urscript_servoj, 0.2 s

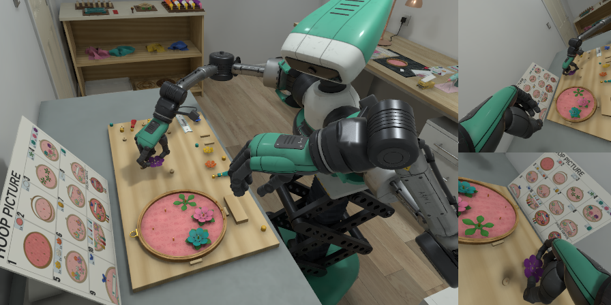R joints 101 36 -82 94 74 -61 22, 608 -31 881, 0 0 -100, 79 62 1, 23, tips 17 20 107, 17 73 108, 7 45 63, -10 43 57, -22 42 51. L joints 89 88 -26 99 117 -88 -15, 440 382 1156, 20 -16 -97, -77 59 -26, 12, tips 15 -33 125, 21 -60 125, 4 -60 126, -12 -61 122, -28 -63 109. Torso joints 148. Base. Camera 583 724 1504, -21 -76 -61, -97 22 6
servoj([1.7700, 0.6287, -1.4361, 1.6441, 1.2980, -1.0635, 0.3919]) # right
rq_move(193) # right
set_thumb([0.017, 0.020, 0.107]) # right
set_index([0.017, 0.073, 0.108]) # right
set_middle([0.007, 0.045, 0.063]) # right
set_ring([-0.010, 0.043, 0.057]) # right
set_little([-0.022, 0.042, 0.051]) # right
servoj([1.5540, 1.5385, -0.4579, 1.7233, 2.0482, -1.5390, -0.2651]) # left
rq_move(223) # left
set_thumb([0.015, -0.033, 0.125]) # left
set_index([0.021, -0.060, 0.125]) # left
set_middle([0.004, -0.060, 0.126]) # left
set_ring([-0.012, -0.061, 0.122]) # left
set_little([-0.028, -0.063, 0.109]) # left
set_torso([0.148])
set_base([0.000, 0.000, 0.0000])

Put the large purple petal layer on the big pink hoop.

servoj([1.7736, 0.5372, -1.4432, 1.6832, 1.2241, -1.0990, 0.5323]) # right
rq_move(233) # right
set_thumb([0.017, 0.027, 0.105]) # right
set_index([0.018, 0.066, 0.106]) # right
set_ring([-0.010, 0.043, 0.056]) # right
set_little([-0.022, 0.042, 0.052]) # right
servoj([1.5533, 1.5396, -0.4584, 1.7231, 2.0493, -1.5374, -0.2660]) # left
set_index([0.021, -0.060, 0.126]) # left
set_little([-0.027, -0.063, 0.109]) # left
set_base([0.000, 0.000, -0.0005])
